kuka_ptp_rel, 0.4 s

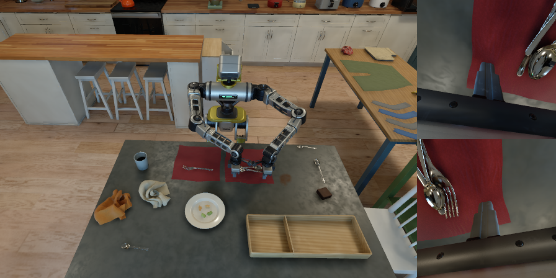R joints 83 -4 -102 58 -90 76 -27, 490 59 30, 1 0 -100, 100 1 1, 0. L joints 90 43 -110 86 91 -69 -46, 492 239 29, 1 0 -100, -100 -1 -1, 0. Torso joints 352. Base. Camera 1450 -19 1210, -73 -6 -68, -7 100 -1

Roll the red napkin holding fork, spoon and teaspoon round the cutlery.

R: PTP_REL {A1 0.16, A2 2.41, A3 -0.08, A4 2.39, A5 0.03, A6 -0.07, A7 -0.07}
R: GRIP(52.1)
L: PTP_REL {A1 0.10, A2 2.41, A3 -0.03, A4 1.36, A5 -0.39, A6 -0.01, A7 -0.95}
L: GRIP(52.3)
